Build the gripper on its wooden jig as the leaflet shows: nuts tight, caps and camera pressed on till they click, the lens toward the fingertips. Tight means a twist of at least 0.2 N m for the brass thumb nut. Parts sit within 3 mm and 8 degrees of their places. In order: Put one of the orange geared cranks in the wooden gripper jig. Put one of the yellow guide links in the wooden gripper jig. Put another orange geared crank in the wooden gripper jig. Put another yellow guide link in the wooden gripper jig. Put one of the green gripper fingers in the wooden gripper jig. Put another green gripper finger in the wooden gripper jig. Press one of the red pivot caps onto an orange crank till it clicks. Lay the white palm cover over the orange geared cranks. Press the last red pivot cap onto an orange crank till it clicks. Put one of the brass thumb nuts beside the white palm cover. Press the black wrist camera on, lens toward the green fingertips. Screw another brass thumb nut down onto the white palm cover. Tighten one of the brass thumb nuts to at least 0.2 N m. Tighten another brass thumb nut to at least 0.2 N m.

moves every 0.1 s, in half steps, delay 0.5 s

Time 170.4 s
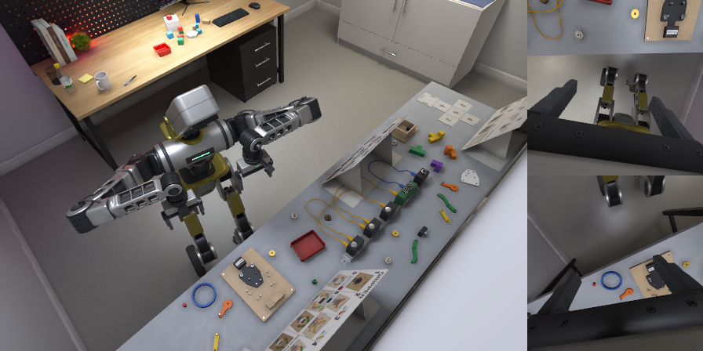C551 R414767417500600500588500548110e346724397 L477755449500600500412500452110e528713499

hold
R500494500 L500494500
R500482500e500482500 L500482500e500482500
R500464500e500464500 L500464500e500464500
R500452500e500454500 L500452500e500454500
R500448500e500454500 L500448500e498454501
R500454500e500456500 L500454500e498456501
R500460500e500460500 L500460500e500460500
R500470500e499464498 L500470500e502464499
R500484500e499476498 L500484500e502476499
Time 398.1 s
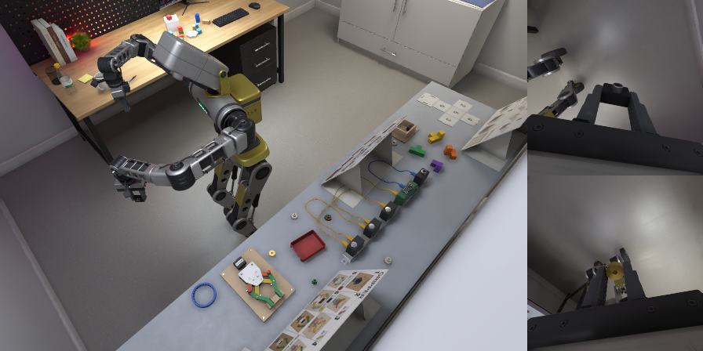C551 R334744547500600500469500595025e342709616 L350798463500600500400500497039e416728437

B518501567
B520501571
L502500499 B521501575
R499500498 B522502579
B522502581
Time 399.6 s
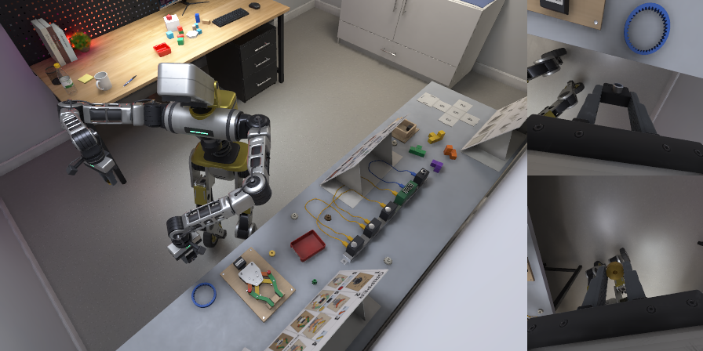C551 R348744440500600500411500545025e305709494 L421798393500600500432500427039e485728422

L498500501 B515501554
B513501547
B511500541
R499500503 L498498501 B509500534
B507500525
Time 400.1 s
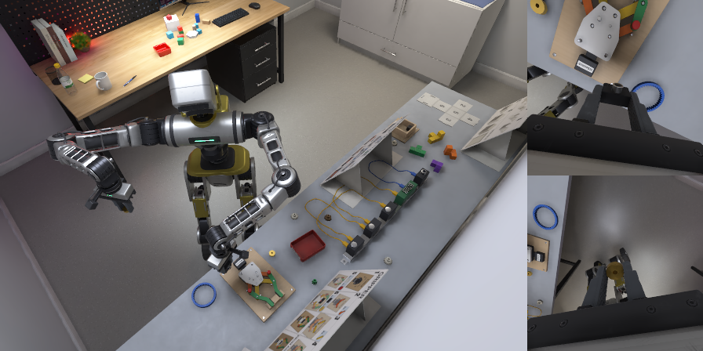C551 R373744410500600500402500518025e315709453 L455798384500600500455500411039e508728429

B505500517
R498498501 L497500499 B502500509
L497500499
hold
hold
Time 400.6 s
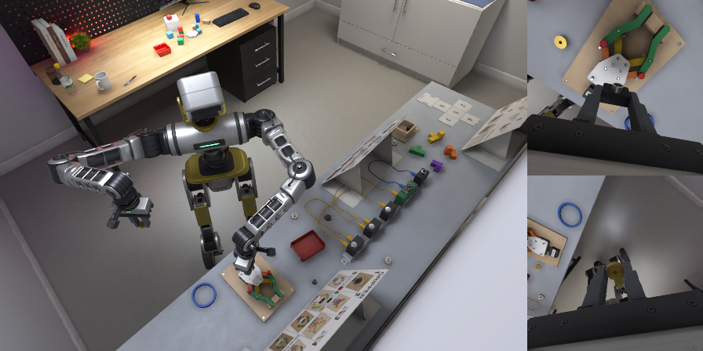C551 R386745399500600500400500506025e325709432 L471798384500600500467500406039e519728436

hold
L500504500500508500500
L499508498500520500500
L500516496500538500500
L500524496500554500500
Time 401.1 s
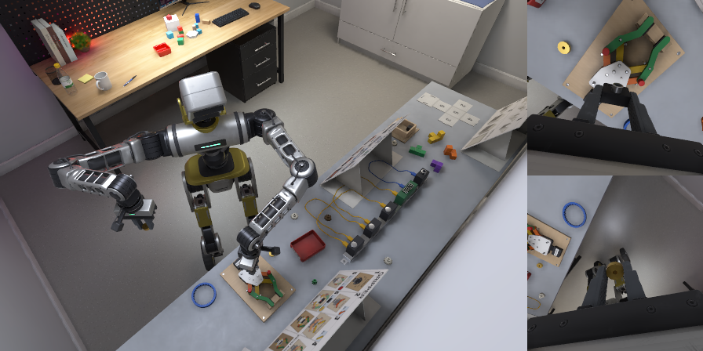C551 R388744398500600500400500505025e326709430 L473798384500600500468500405039e520728437

L500530496498554501500
L500534496498544501500
L499540498500526500500
L500542500499512498500
L500534500e496514500
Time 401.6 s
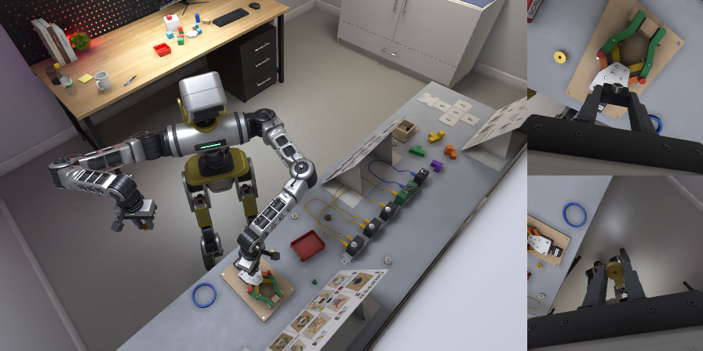C551 R388744398500600500400500504025e326709430 L473802383500600500440500420039e519731436

L500522500e495504498
L500510500
L500502500
hold
hold
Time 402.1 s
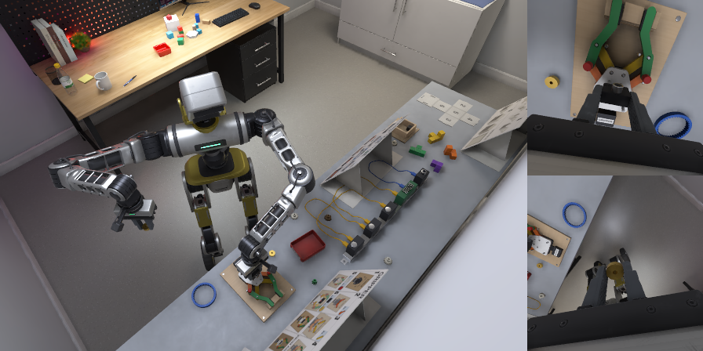C551 R388744398500600500400500504025e326709430 L473812383501600499427500432039e518737436

L500502500501500502500
L501506502
L501510502
L500510500498500501500
L500510500
L500512500
L500512500
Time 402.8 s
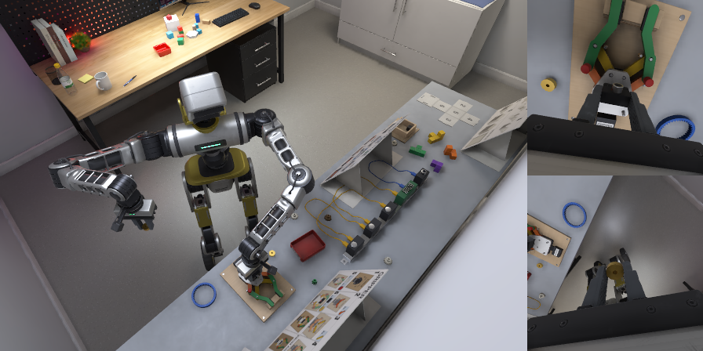C551 R388744398500600500400500504025e326709430 L473813383500600500427499432039e518737436

hold
hold
L500506500
L500510500
L500514500
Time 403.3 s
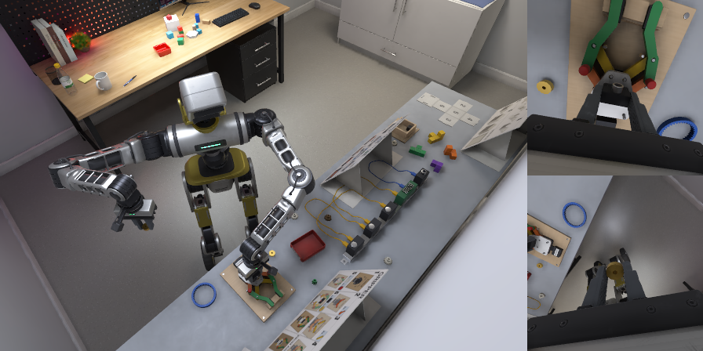C551 R388744398500600500400500504025e326709430 L473816383499600499427499432039e518739436

L500518500
hold
hold
hold
L501508502
L501502502500500500510
